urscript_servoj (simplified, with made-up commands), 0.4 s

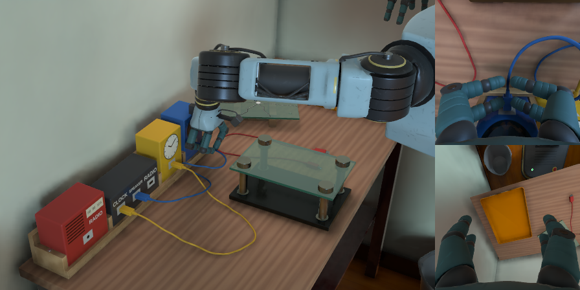R joints 123 88 -99 116 -78 111 120, 361 -394 1078, 0 0 -100, 0 100 0, 112, tips 19 -66 131, 19 66 131, -19 66 131, -19 -66 131. L joints 89 35 -113 80 -87 66 151, 531 191 816, 1 0 -100, -28 96 -1, 5, tips 19 11 109, 19 -11 109, -19 -12 109, -19 12 109. Torso joints 681. Base. Camera -352 1058 1599, 60 -61 -52, -71 -70 1
right: servoj([2.1408, 1.5394, -1.7255, 2.0256, -1.3639, 1.9337, 2.0948])
right: rq_move(0)
right: set_thumb([0.019, -0.066, 0.131])
right: set_index([0.019, 0.066, 0.131])
right: set_middle([-0.019, 0.066, 0.131])
right: set_ring([-0.019, -0.066, 0.131])
left: servoj([1.5501, 0.6044, -1.9656, 1.3937, -1.5177, 1.1566, 2.6353])
left: rq_move(242)
left: set_thumb([0.019, 0.011, 0.109])
left: set_index([0.019, -0.011, 0.109])
left: set_middle([-0.019, -0.012, 0.109])
left: set_ring([-0.019, 0.012, 0.109])
set_torso([0.681])
set_base([0.000, 0.000, 0.0000])

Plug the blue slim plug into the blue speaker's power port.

right: servoj([2.1418, 1.5418, -1.7247, 2.0282, -1.3635, 1.9348, 2.0955])
left: servoj([1.5498, 0.6037, -1.9630, 1.3883, -1.5133, 1.1601, 2.6301])
left: rq_move(206)
left: set_thumb([0.019, 0.019, 0.109])
left: set_index([0.019, -0.019, 0.109])
left: set_middle([-0.019, -0.010, 0.101])
left: set_ring([-0.019, 0.009, 0.101])
set_base([0.000, 0.000, -0.0004])
